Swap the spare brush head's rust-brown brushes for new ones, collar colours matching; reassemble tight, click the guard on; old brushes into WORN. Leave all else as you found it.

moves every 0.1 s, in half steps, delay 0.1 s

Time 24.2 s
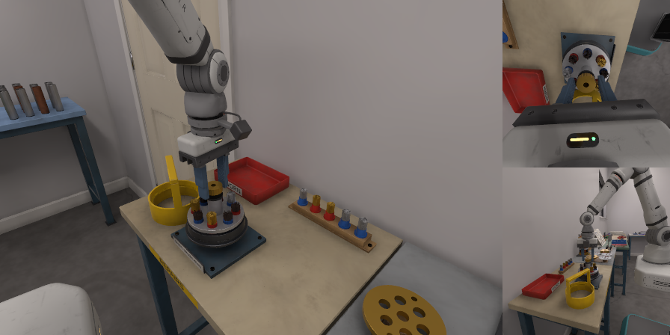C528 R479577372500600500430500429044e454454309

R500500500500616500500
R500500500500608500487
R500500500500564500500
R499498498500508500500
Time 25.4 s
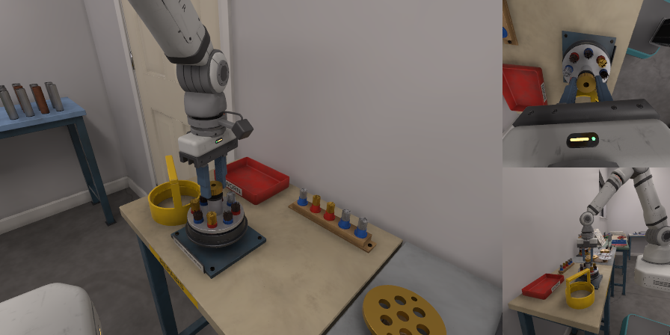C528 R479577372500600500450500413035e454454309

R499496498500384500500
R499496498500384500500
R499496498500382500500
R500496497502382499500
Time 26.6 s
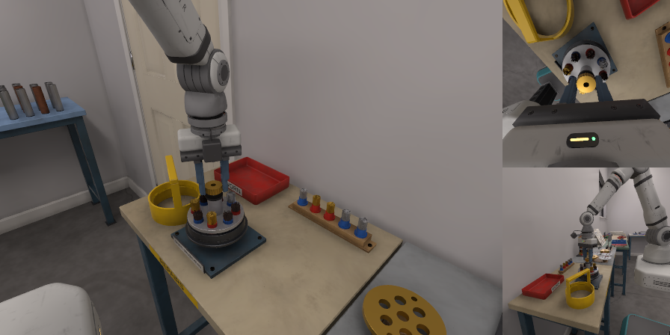C528 R479577372500600500594500535035e454454309

R500498497500382497500
R500496497500382497500
R500496497500384497500
R500496497502384499500
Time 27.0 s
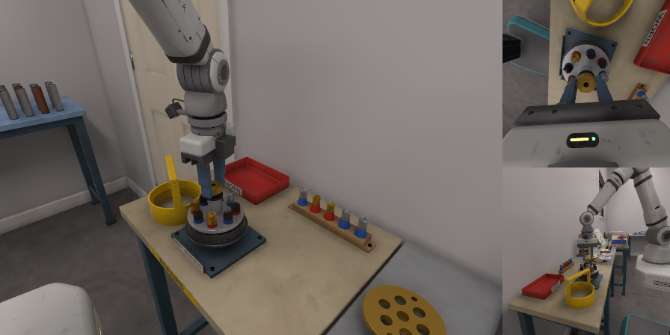C528 R479577372500600500538500592035e454454309

R500496497500382500500
R502494499500382500500
R502494499500382500500
R502494499502390499500
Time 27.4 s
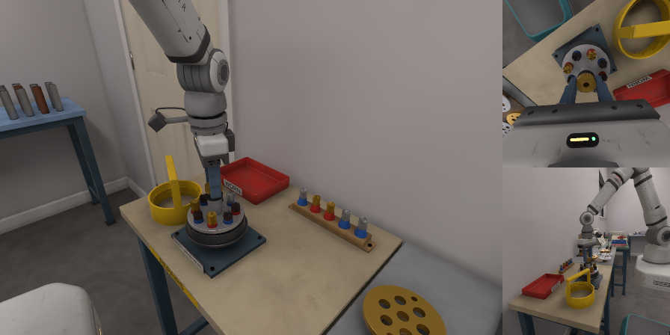C528 R479577372500600500459500591035e454454309

R502494499502428499500
R502494499500470500500
hold
hold
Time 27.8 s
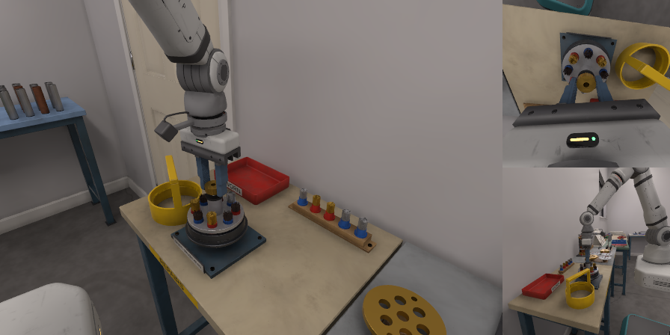C528 R479577372500600500419500558035e454454309

R500500500500500500500
hold
hold
hold
R500496500500510500510
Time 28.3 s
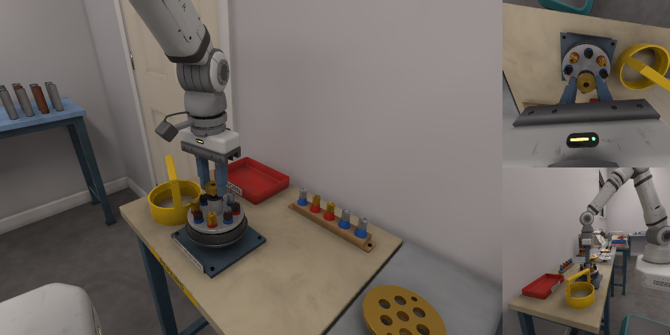C528 R479577372500600500418500558035e454454309

R502496499500526500509
R500496497500560500500
R499500498500592500500
R500500500500612500500
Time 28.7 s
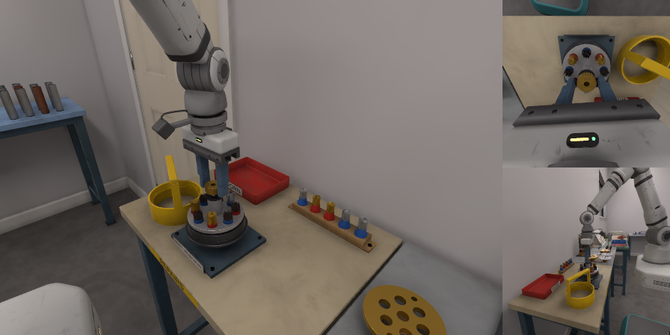C528 R479576372500600500431500573044e454454308

R500500500500616500500
R500500500500618500500
R500500500500618500500
R500500500500618500500
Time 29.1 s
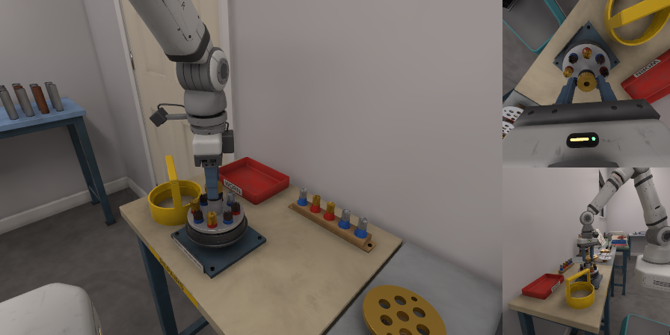C528 R479577372500600500504500600044e454454308

R500500500500616500500
R500500500500616500500
R500500500501618502500
R500500500501618502500
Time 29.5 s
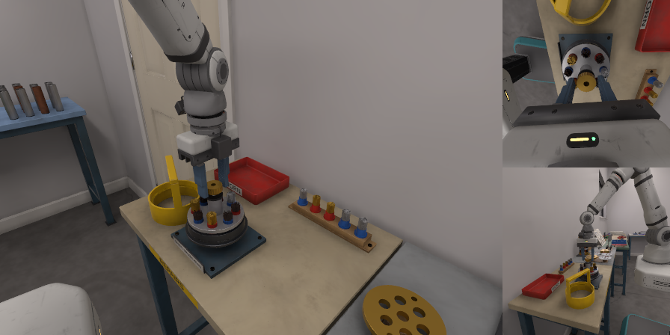C528 R479577372500600500575500566044e454454309

R499500498500618500500
R500500500500616500500
R500500500500616500500
R500500500501618502500
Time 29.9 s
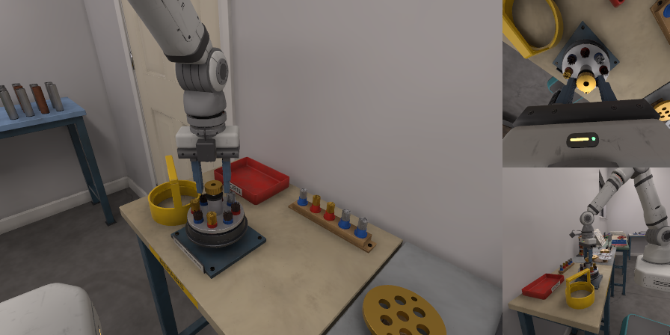C528 R479577372500600500599500490044e454454309

R500498500501618502500
R500498500500618500500
R500500500500616500500
R500502500500616500500
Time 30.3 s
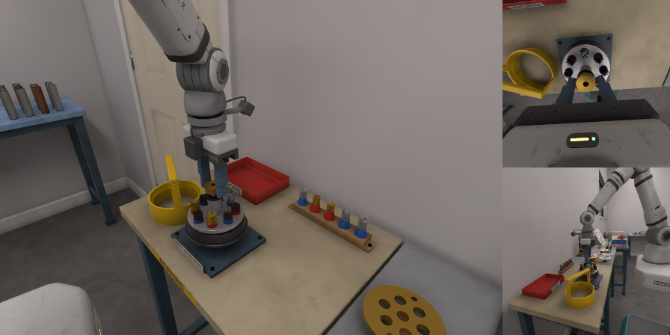C528 R479577372500600500561500420044e454454308

R500500500501616502500
R500498500501618502500
R500500500500618500500
R500500500500618500500
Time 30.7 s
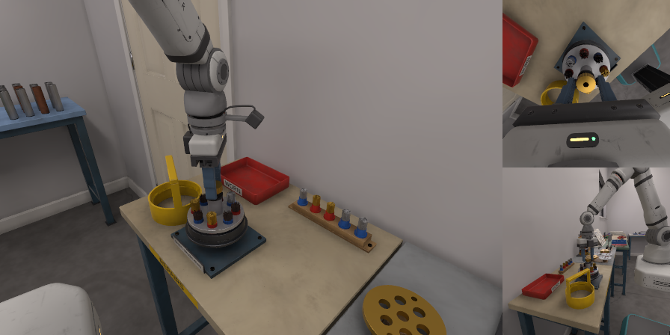C528 R479577372500600500484500401044e454454309

R500500500500616500500
R499500498501616502500
R499500498501618502500
R500500500500618500500
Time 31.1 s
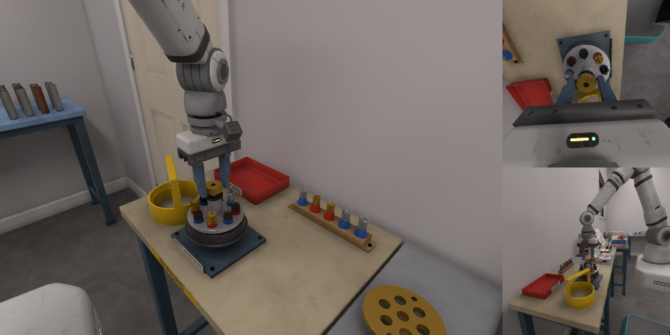C528 R479577372500600500417500444044e454454309

R500500500500608500487
R500500500500562500500
R500500500500506500500
R500498500500448500500
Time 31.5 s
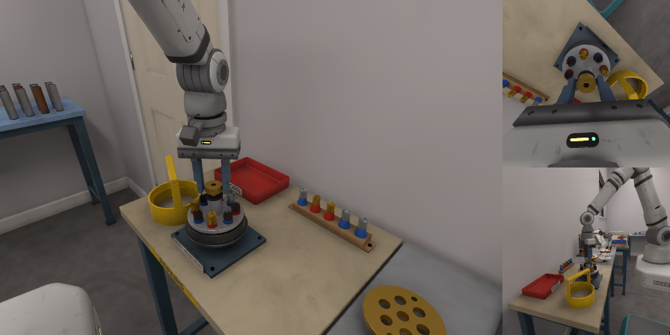C528 R479577371500600500400500509037e454454309

R500498500500408500500
R500498500500386500500
R500498500500382500495
R500498500500382500500
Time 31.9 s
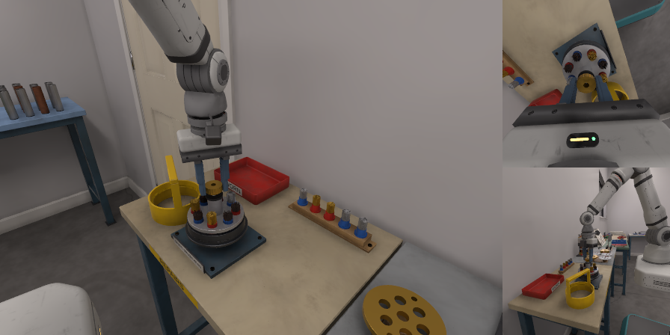C528 R479577371500600500409500458035e454454309

R498498501500384500500
R497498500502382499500
R497498500502382499500
R497498500500382497500
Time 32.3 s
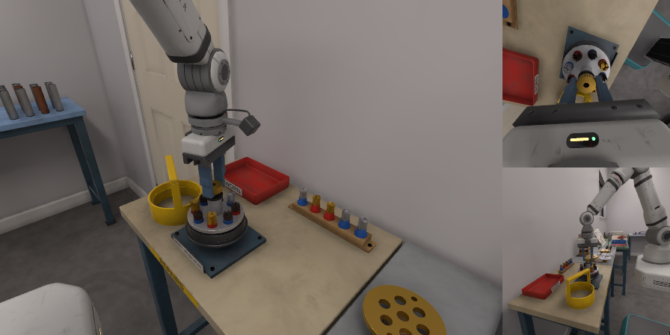C528 R480577372500600500469500405035e454454309

R499498498500384500500
R499498498500382500500
R497498497500382500500
R497498497500382500500
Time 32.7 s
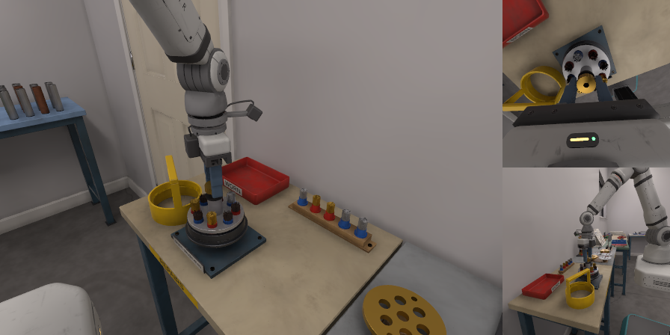C528 R479577372500600500548500412035e454454309

R497498497499384498500
R499498496499384498500
R499498496499382498500
R499498496499382498500
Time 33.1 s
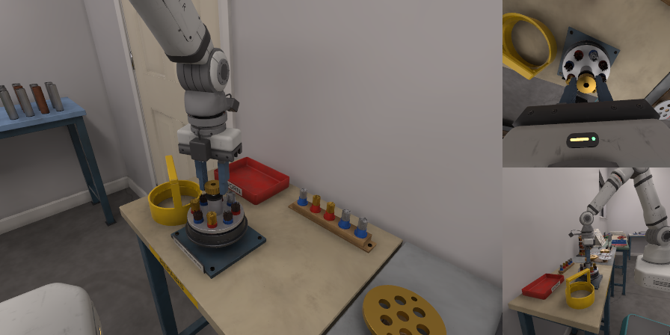C528 R479577372500600500594500465035e454454309

R500498497499382498500
R500498497500382497500
R502498496500382497500
R502498496500384497500
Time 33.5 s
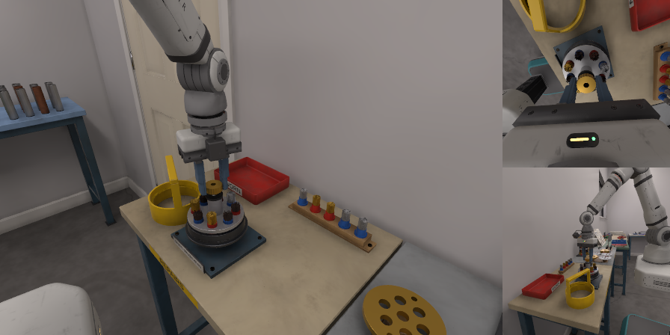C528 R479577372500600500584500554035e454454309

R502498496500384497500
R503496497500382497500
R503496497502382499500
R503496497502382499500
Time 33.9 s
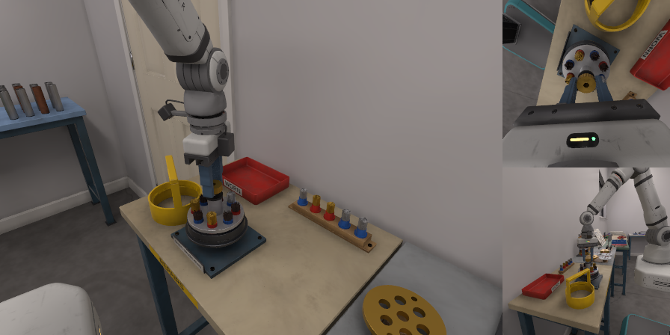C528 R479577372500600500529500596035e454454309

R502494499502382499500
R502494499502382499500
R502494499502390499500
R503494500502428499500
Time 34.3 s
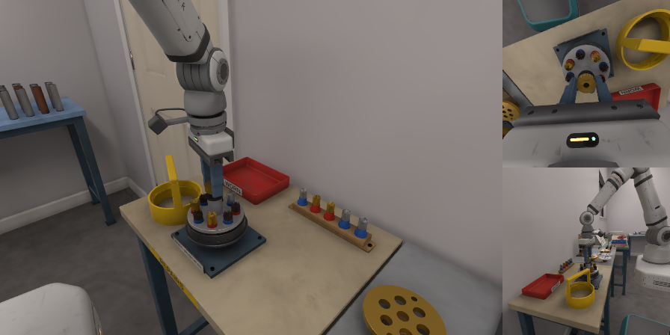C528 R479577372500600500441500581035e454454309

hold
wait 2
R500500500500500500500
hold
hold
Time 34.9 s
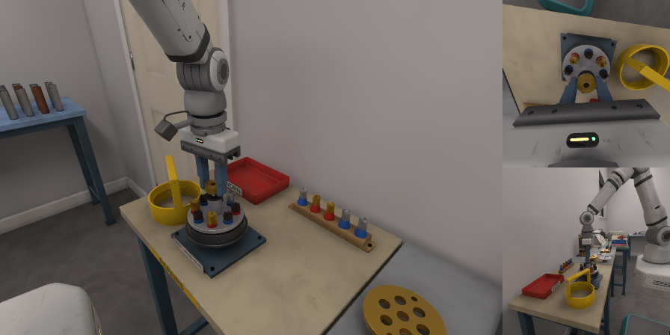C528 R479577372500600499418500558035e454454309

hold
R500498500502510499510
R501496502502524499509
R500496500502556499500
R502498499500586500500
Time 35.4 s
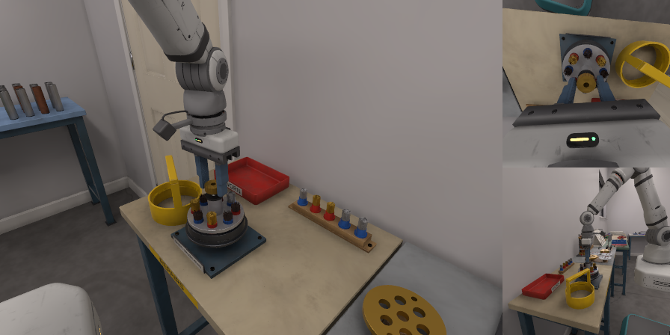C528 R479576372500600500423500564044e454454308

R500500500500604500500
R500500500500608500500
R500500500501610502500
R500500500501608502500
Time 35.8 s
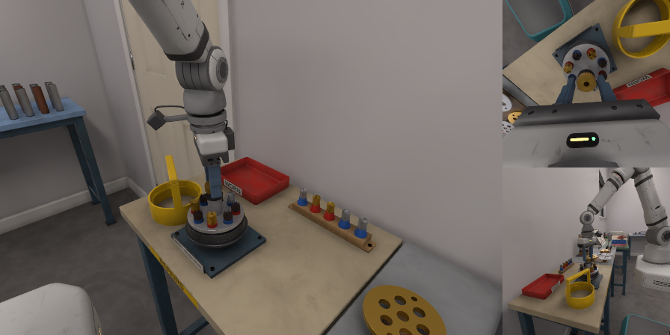C528 R479576372501600500478500598044e454454308

R500500500500608500500
R500500500500608500500
R500500500500608500500
R500500500501608502500
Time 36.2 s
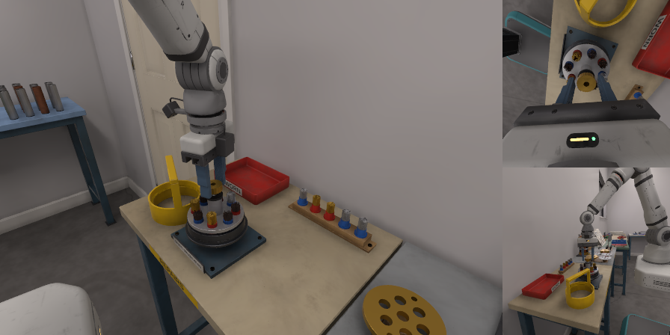C528 R479576372501600500551500586044e454454308

R500500500501608502500
R499500498500610500500
R499500498498610501500
R500500500500608500500
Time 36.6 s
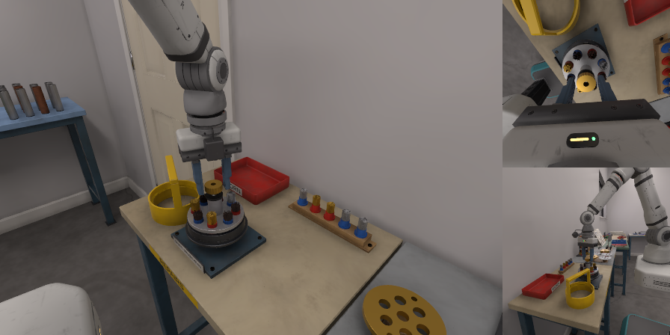C528 R479576372500600500596499527044e454454308

R501500502501608502500
R500500500501608502500
R500500500500608500500
R500500500500608500500
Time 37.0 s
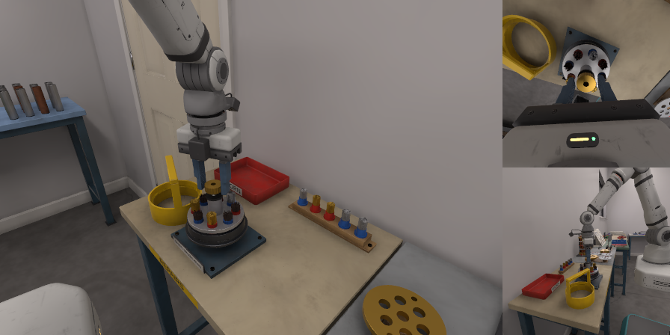C528 R479576372500600500589500454044e454454308

R500500500500608500500
R499500498501600502487
hold
R500500500500506500500
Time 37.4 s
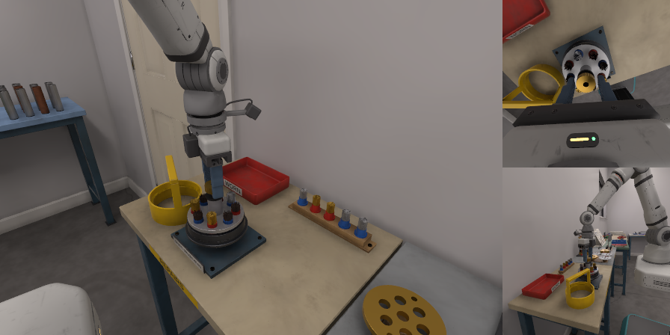C528 R479577372500600500535500406044e454454309

R500500500500450500500
R502500499500414500500
R502498499499394498500
R502498499499390498494
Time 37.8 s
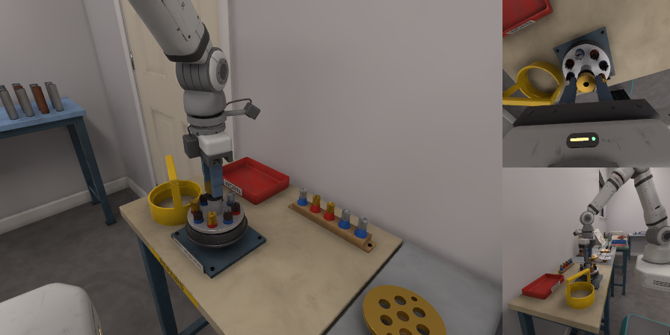C528 R479577372500600500554500416035e454454308

R502498499500390500500
R502498499499392498500
R500498500499392498500
R500498500499392498500
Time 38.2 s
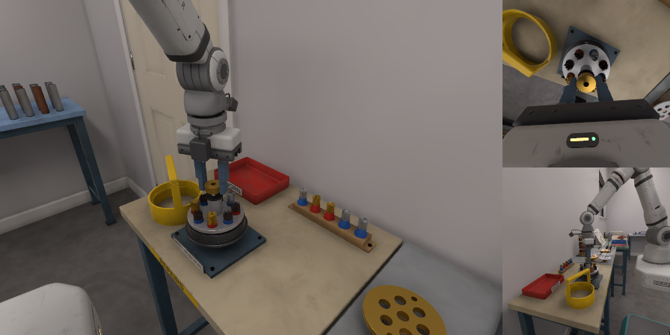C528 R479577372500600500595500468035e454454308

R500498500499392498500
R500498500499392498500
R500498500502390499500
R500498500502390499500
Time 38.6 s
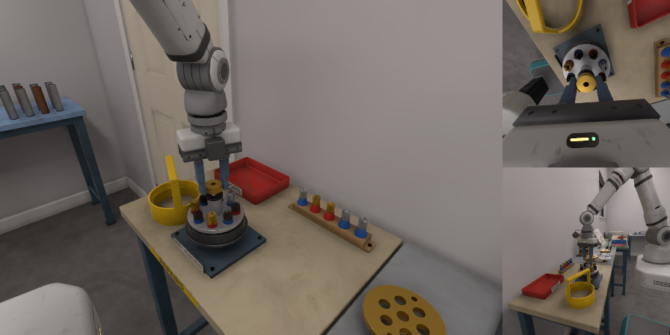C528 R479576372500600500587500549035e454454309

R500498500502392499500
R499498498500392497500
R499498498499392498500
R500498500500392500500
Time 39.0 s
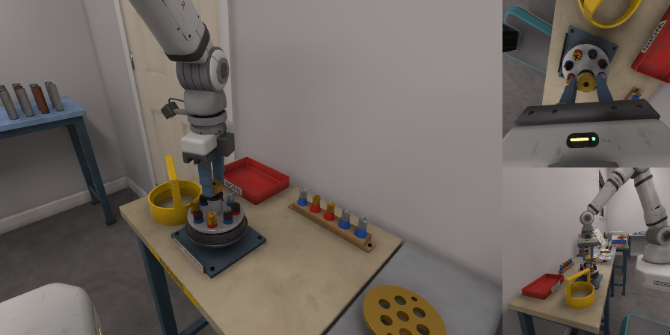C528 R479576372500600500538500593035e454454308

R500498500500392500500
R499496498500392500500
R499496498499392498500
R499496498500398500500
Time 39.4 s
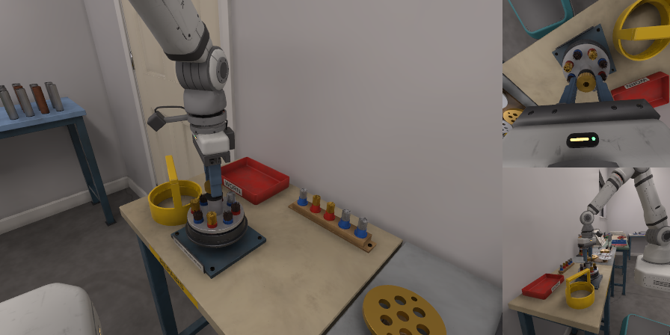C528 R479576372500600500455500590035e454454308

R500498500500434500500
R500498500500472500500
R500500500
hold
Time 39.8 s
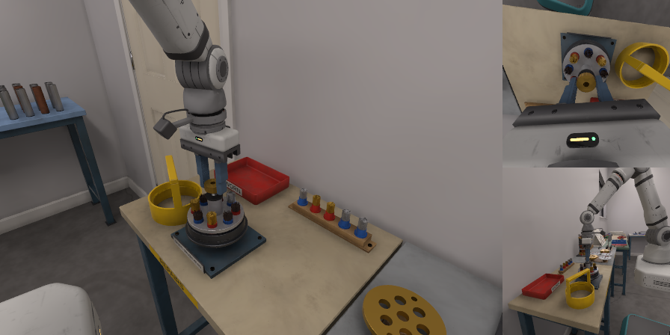C528 R479576372500600500419500558035e454454308

hold
R504482502500502500500
R509466505500506500500
R520464512500514500500
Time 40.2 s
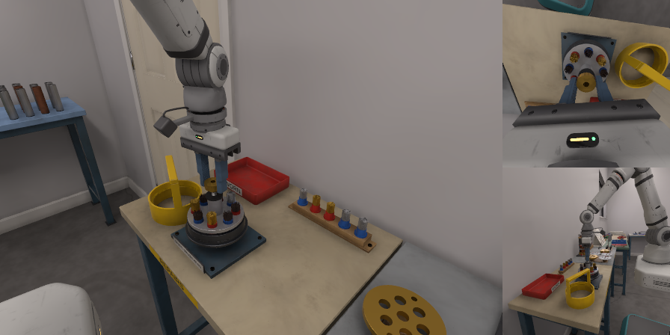C528 R480574372500600500419500559035e454454307

R534478522500524500500
R550504532500544500500
R562528540500560500500
R566552542500570500500
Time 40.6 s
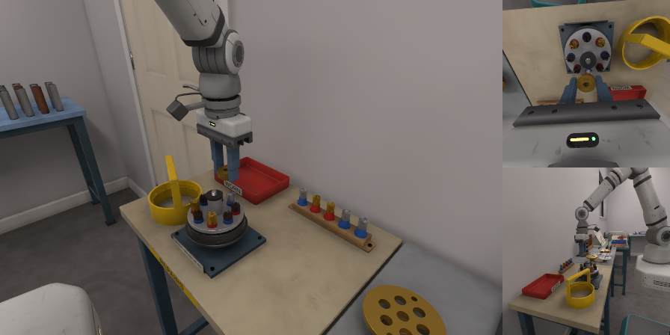C528 R487571377500600500435500576035e456454309

R564564540500572500500
R559572537500568500500
R555578535502562499500
R551586533502552499500
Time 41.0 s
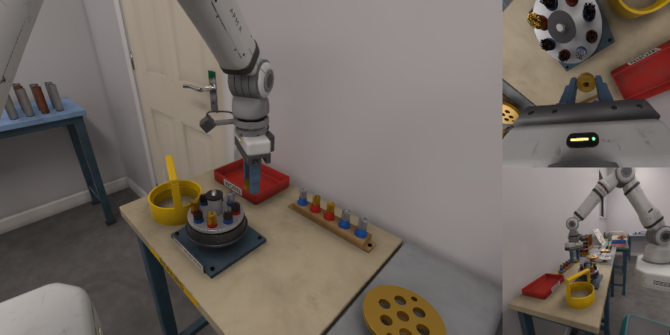C528 R500585385499600499477501597035e466464321

R544588528502540499500
R535584520500526500500
R524574514500516500500
R512554508502508499500
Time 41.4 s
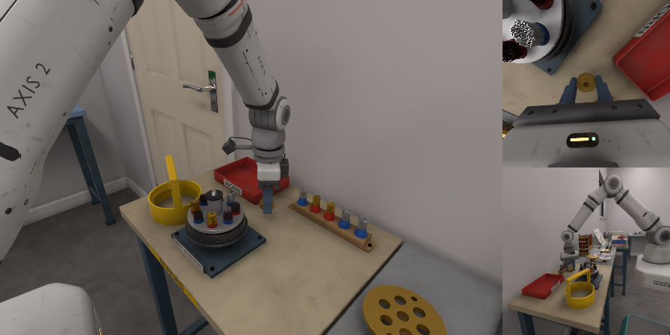C528 R508602390500600500503501600035e475476332

R503536503
R500516500
R500504500500500500500
hold
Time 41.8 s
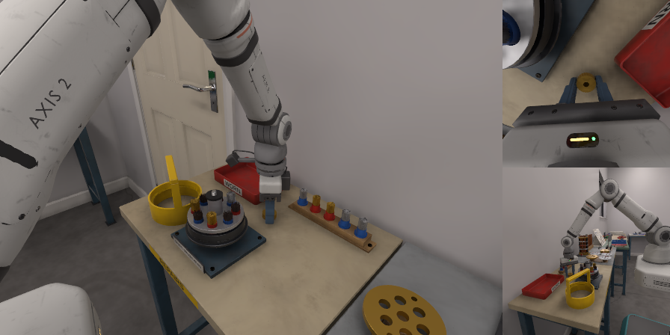C528 R509609390500600500505500600035e478481336

hold
R500500500500500500510
R500500500500500500509
hold
R500500500
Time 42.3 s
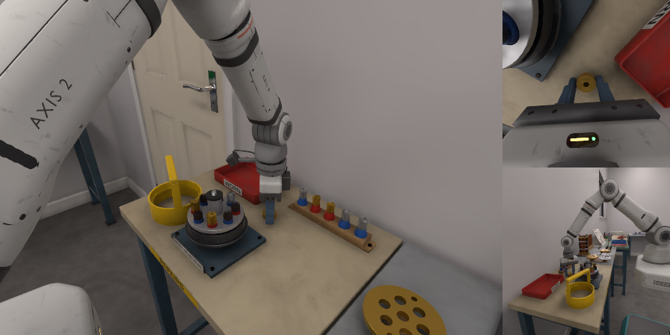C528 R509609391500600500505500600043e478481336

R500490500
R500472500
R499448498
R493424495
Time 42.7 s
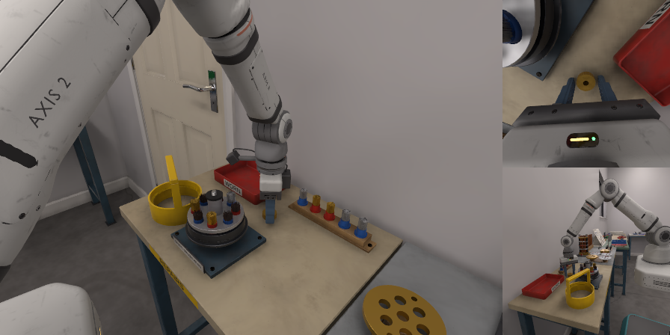C528 R510607391500600500505500600044e477480335

R484410490500504500504
R469406482500510500500
R454412470500518500500
R444418464500526500500
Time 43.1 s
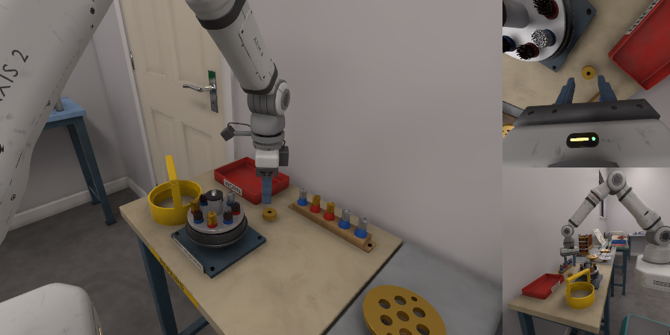C528 R506590389500600500508500600045e472470327

R436428460498534501500
R429440455498540501500
R425458453498542501500
R426476452500540500500
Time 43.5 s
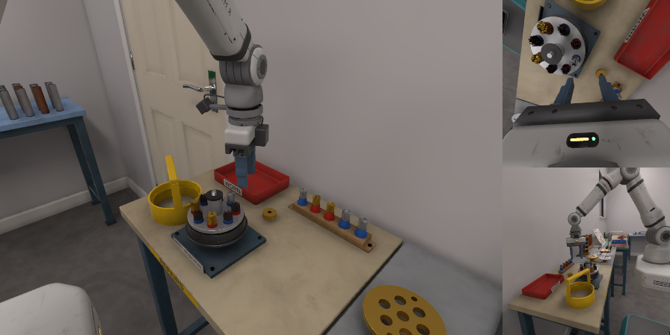C528 R494575381500600500530500595048e461459315

R436500460500532500500
R454524470498520501500
R473538483498510501500
R488538492
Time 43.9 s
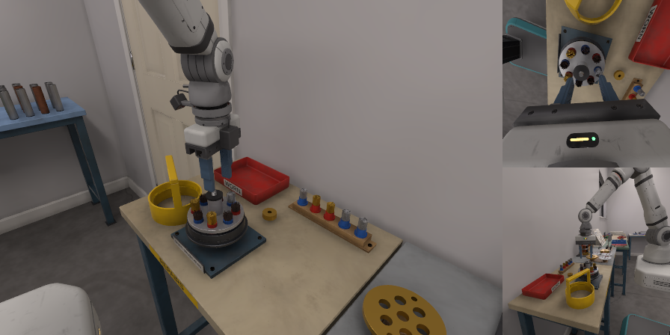C528 R481574373501600500551499586048e454454308

R495526497
hold
hold
R500500500
